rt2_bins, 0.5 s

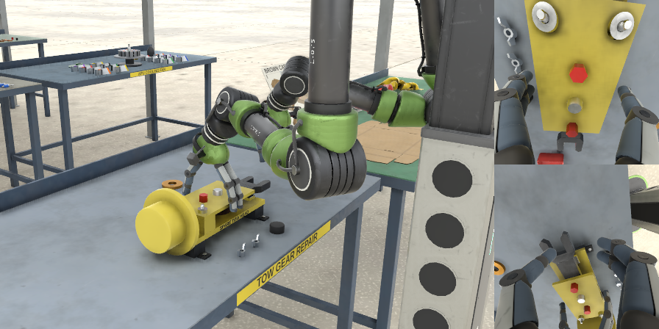R 367 -139 132, -1 0 -100, -97 26 0, 61, tips 0 -40 145, 12 38 146, -12 38 146. L 418 59 85, 0 0 -100, 100 0 0, 126, tips 0 73 145, 12 -72 147, -12 -72 146. Base. Camera -292 1001 565, 52 -79 -32, -84 -55 2

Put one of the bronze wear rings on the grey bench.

0 128 128 128 128 128 128 132 128 128 128 128 128 128 128 128 128 128 128 128 128 128 128 37 128 119 128 128 135 128 128 137 128 128 128 128
